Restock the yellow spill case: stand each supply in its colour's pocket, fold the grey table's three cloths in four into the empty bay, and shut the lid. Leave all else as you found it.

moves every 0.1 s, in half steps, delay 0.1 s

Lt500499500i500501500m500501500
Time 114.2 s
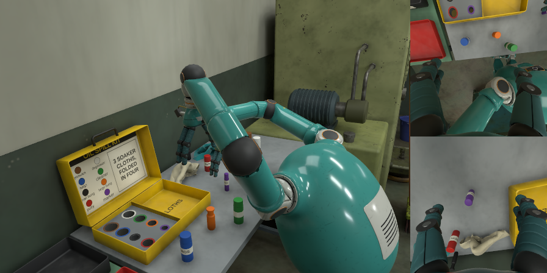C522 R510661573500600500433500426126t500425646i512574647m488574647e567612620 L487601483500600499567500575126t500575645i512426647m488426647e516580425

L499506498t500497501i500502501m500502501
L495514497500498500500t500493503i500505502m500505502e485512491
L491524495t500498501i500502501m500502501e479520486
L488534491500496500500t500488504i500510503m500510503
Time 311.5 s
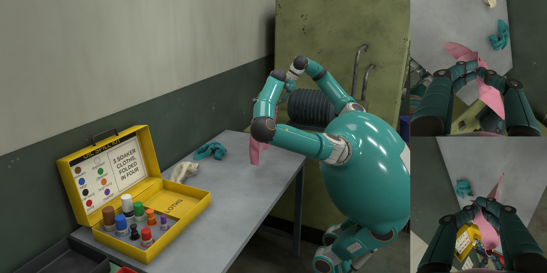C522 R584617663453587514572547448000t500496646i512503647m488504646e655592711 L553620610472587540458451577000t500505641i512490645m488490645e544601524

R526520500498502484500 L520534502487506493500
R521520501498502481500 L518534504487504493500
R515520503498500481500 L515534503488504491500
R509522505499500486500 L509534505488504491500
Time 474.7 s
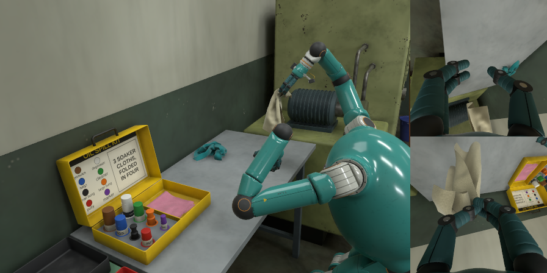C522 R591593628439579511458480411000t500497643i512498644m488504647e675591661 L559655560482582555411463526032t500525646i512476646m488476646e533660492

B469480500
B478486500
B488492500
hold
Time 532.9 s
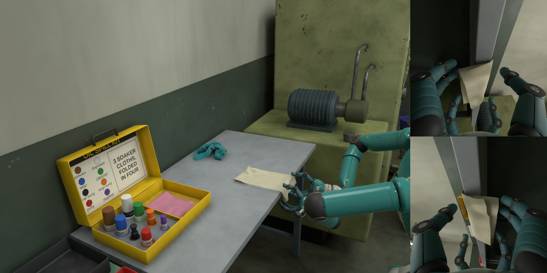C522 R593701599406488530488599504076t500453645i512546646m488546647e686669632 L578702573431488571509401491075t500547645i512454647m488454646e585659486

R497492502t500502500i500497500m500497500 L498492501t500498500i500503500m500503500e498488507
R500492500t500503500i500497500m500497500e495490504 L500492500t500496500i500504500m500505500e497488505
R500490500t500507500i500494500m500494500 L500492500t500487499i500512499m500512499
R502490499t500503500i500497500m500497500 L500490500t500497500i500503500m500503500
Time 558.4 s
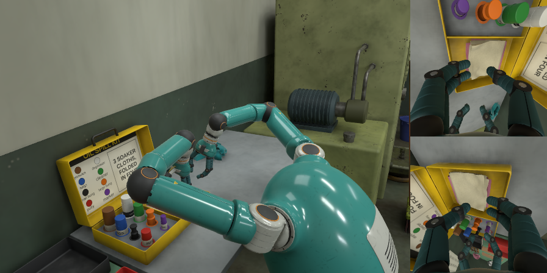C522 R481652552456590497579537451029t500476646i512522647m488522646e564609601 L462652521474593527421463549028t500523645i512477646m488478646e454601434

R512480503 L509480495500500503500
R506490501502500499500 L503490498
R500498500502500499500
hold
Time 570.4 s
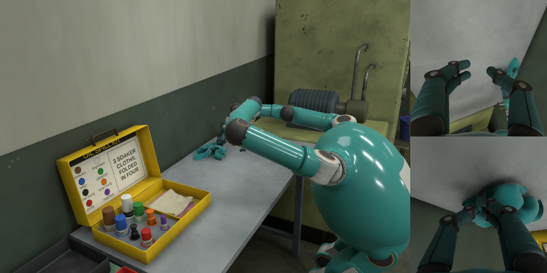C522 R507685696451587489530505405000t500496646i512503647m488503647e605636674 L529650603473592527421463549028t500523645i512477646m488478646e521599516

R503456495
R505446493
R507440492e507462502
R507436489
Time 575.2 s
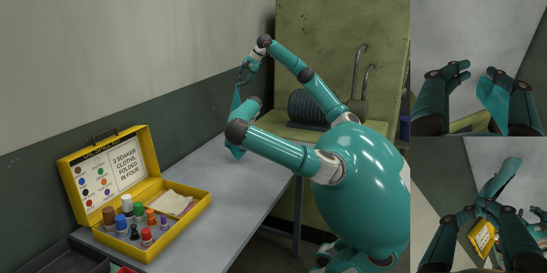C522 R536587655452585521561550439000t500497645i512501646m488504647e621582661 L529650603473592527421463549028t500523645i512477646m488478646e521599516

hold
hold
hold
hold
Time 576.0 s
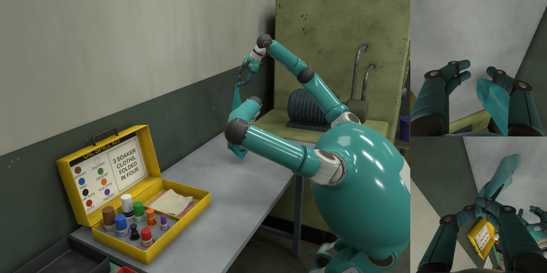C522 R536587655452585521561550439000t500497645i512501646m488504647e621582661 L529650603473592527421463549028t500523645i512477646m488478646e521599516

hold
hold
hold
hold
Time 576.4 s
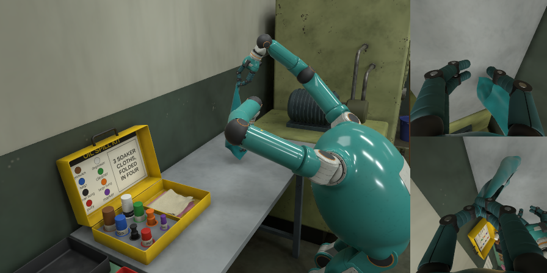C522 R536587655452585521561550439000t500497645i512501646m488504647e621582661 L529650603473592527421463549028t500523645i512477646m488478646e521599516

hold
hold
hold
hold
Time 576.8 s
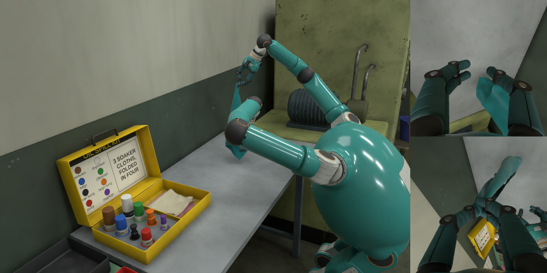C522 R536587655452585521561550439000t500497645i512501646m488504647e621582661 L529650603473592527421463549028t500523645i512477646m488478646e521599516

hold
hold
hold
hold
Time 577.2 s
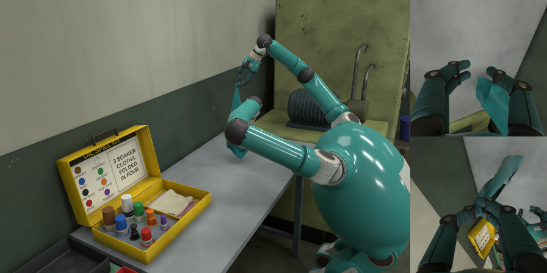C522 R536587655452585521561550439000t500497645i512501646m488504647e621582661 L529650603473592527421463549028t500523645i512477646m488478646e521599516

hold
hold
hold
hold
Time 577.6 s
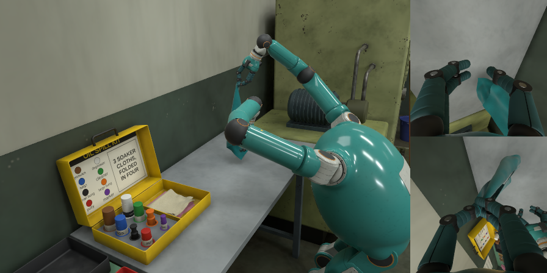C522 R536587655452585521561550439000t500497645i512501646m488504647e621582661 L529650603473592527421463549028t500523645i512477646m488478646e521599516

hold
hold
hold
hold
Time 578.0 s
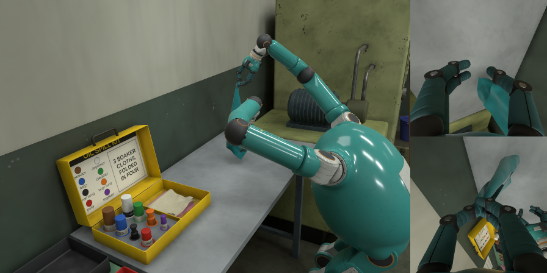C522 R536587655452585521561550439000t500497645i512501646m488504647e621582661 L529650603473592527421463549028t500523645i512477646m488478646e521599516

hold
hold
hold
hold
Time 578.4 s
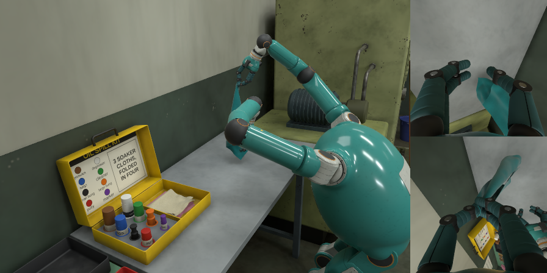C522 R536587655452585521561550439000t500497645i512501646m488504647e621582661 L529650603473592527421463549028t500523645i512477646m488478646e521599516

hold
hold
hold
hold
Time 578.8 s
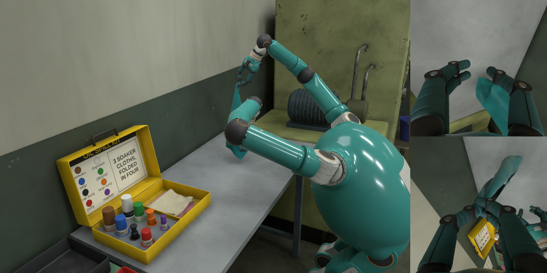C522 R536587655452585521561550439000t500497645i512501646m488504647e621582661 L529650603473592527421463549028t500523645i512477646m488478646e521599516

hold
R497500500500502500500 L501500502503498500500
R496500498500504500500 L502500503507494499500
R493498498498510501500 L503500508513490497500
R492498496498514501500 L506500511518486496500
R489498496498516501500 L507500512522482498500
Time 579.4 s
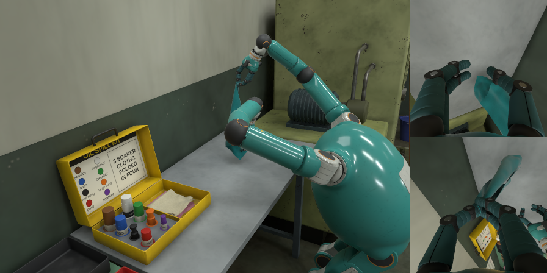C522 R535586655452585523557550435000t500497645i512501646m488503647e620582660 L530650604472591532418460542028t500523645i512477646m488478646e521600515

R490498497498516501500 L508502514523482497500
R492498496498516501500 L508502514523482497500
R490500497498518501500 L506500513523482497500
R490498497500518503500 L507500515523482497500
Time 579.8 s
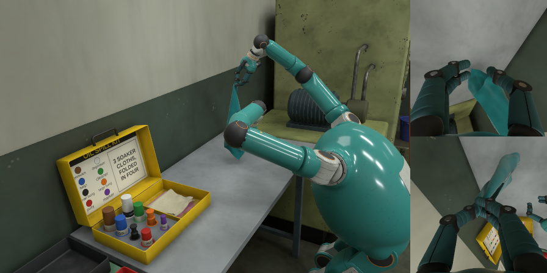C522 R533586655455585528548549428000t500497645i512502646m488503647e617581656 L531650608469585543413456523028t500523645i512477646m488478646e520601513

R489498496500516503500e492490483 L508502514522482495500t500501500m500499500
R490498497497516502500e492490481 L508502514523482497500
R492498496497518502500 L508502514523482497500
R492500496497518502500 L508502514523482497500
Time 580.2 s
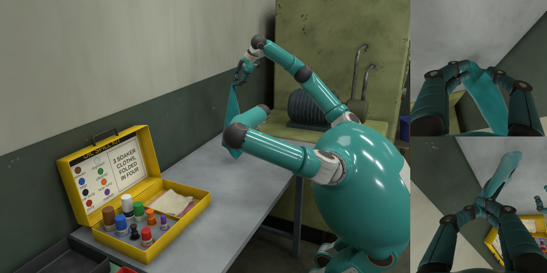C522 R531586654458584533536549421000t500497645i512502646m488503647e615579652 L533651611463576554410457500029t500524645i512477646m488477646e519603514

R490498497498516501500 L508500514523482497500
R490500497498516501500 L508504514520482497500e500502516
R492500496498516501500 L507504515520482497500
R492500496498512501500 L508502517523482497500
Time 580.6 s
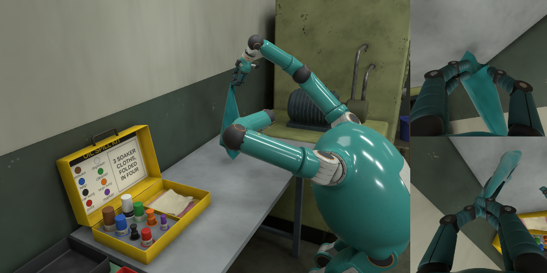C522 R529586653460584536527548417000t500497645i512502646m488503647e611578648 L534651614458569559410460483030t500524645i512477646m488477646e519604517

R492500499498510501500 L507504515523482497500
R492498499498508501500 L510504515523482497500
R493498498498506501500 L510504515522480498500
R493500498498506501500 L510504515522480498500
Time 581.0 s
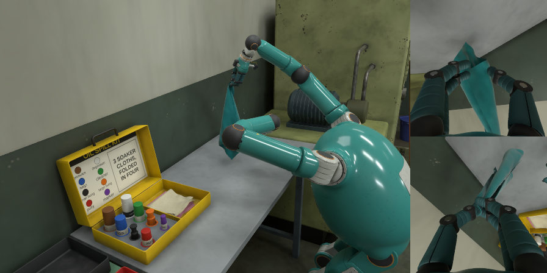C522 R527585653462585538520548414000t500497645i512502646m488503647e609578645 L536651618451559564413467463030t500524645i512477646m488477646e519607524

R493500498498508501500 L509504518523482497500
R493500498500508500500 L509506518523482497500
R493498498500508500500 L508506517522482498500
R493498498498508501500 L508506517522482498500
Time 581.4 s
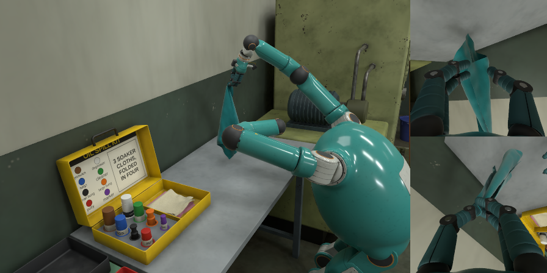C522 R526586652464585540515547413000t500497645i512502646m488503647e607578642 L538652622442549565419476446030t500524645i512477646m488477646e519611533

R493500498498508501500 L509504518523482497500
R494500499500506500500 L511506517523482497500
R494500499500506500500 L510506515522482498500
R495500497498508501500 L508504517522482498500e515516544
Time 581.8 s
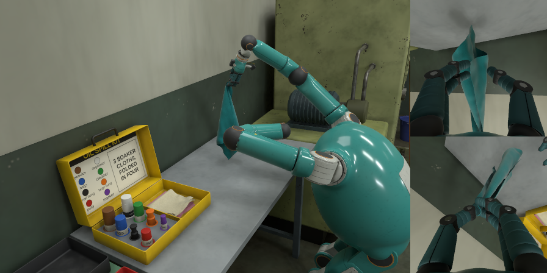C522 R524585652466585541510546412000t500497645i512502646m488503647e605579639 L540653626433538564428490431030t500524645i512477646m488477646e521616543

R496500498498508501500 L508504517520484497500e518514542
R497500500 L507504512514488499500
R497500500500502500500 L503504508510492500500
hold
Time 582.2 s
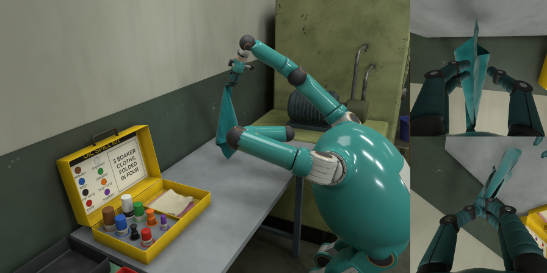C522 R524585652467585542506546411000t500497645i512502646m488503647e603579637 L541654629428532562435499424030t500524645i512477646m488477646e524619550

L500500500
hold
hold
hold
hold
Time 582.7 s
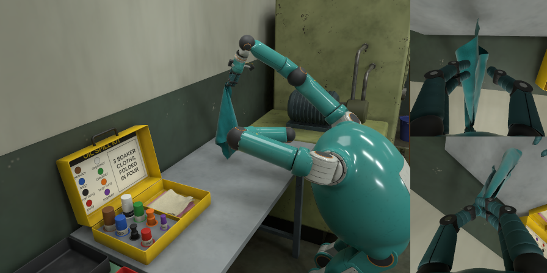C522 R524585652468585542506546411000t500497645i512502646m488503647e603579637 L541654629427531561435500424030t500524645i512477646m488477646e524619551

L495498504
L491498507i500499500
L484496512t500495499i500503499m500504499
L478494515t500498500i500502500m500503500
L474494518t500494498i500504499m500504499
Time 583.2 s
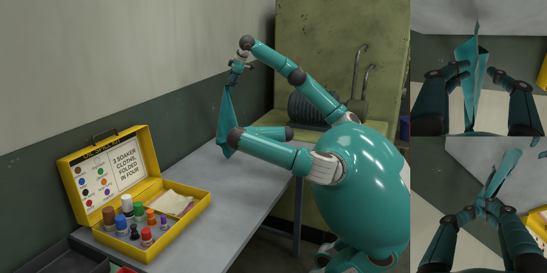C522 R524585652468585542506546411000t500497645i512502646m488503647e603579637 L539653631427531561436500424026t500522645i512478646m488479646e524619549

L471494521t500486495i500511497m500511497
L474492518t500500501i500499500m500500501
L478494515t500495499i500504499m500505499
L486496511t500506503i500497502m500497502
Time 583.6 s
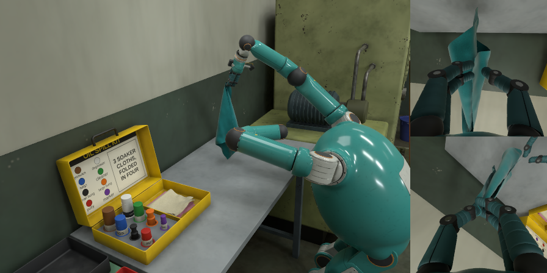C522 R524585652468585542506546411000t500497645i512502646m488503647e603579637 L532651635427531561436500424015t500516644i512483645m488484646e523619548

L491498507t500498500i500501501m500502500
L489502509t500504502i500498502m500497501
L486506511
L486506511
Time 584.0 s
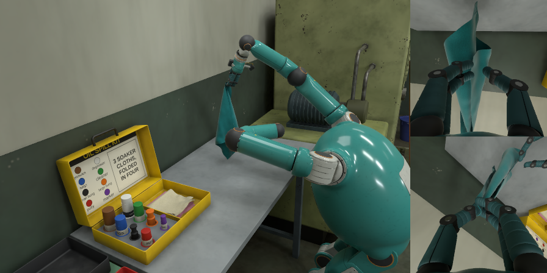C522 R524585652468585542506546411000t500497645i512502646m488503647e603579637 L530652637427531561435500424017t500517645i512482646m488484646e522620547

L487506510
L487506510e501500502
L485506510e501500502
L486504511
